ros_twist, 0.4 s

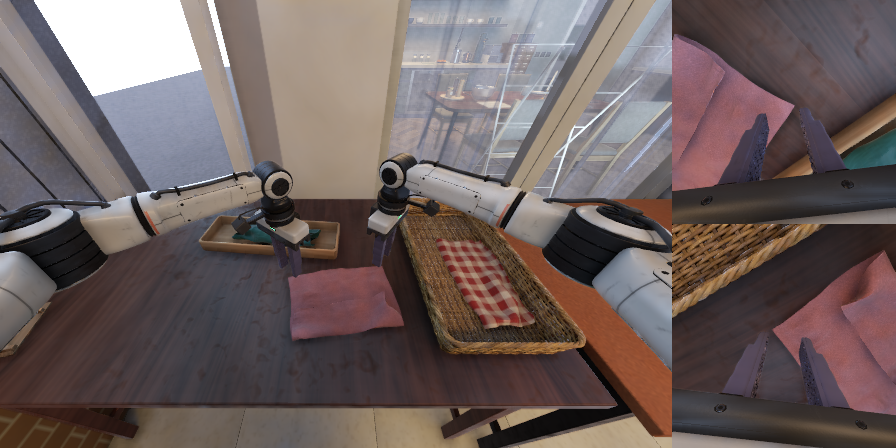R 575 -128 64, 0 0 -100, -80 60 0, 40. L 539 122 62, -1 0 -100, 60 80 0, 40. Base. Head 0 40. Camera 155 0 533, 77 0 -64, 0 -100 0

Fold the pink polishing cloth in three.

right_twist: {linear: {x: 0.003, y: 0.000, z: -0.049}, angular: {x: 0.00, y: 0.00, z: 0.01}}
right_gripper: {position: 0.040}
left_twist: {linear: {x: -0.001, y: 0.001, z: -0.048}, angular: {x: 0.00, y: 0.00, z: 0.00}}
left_gripper: {position: 0.040}
cmd_vel: {linear: {x: 0.000, y: 0.000}, angular: {z: 0.000}}
head: {pan: 0.00, tilt: 0.00}
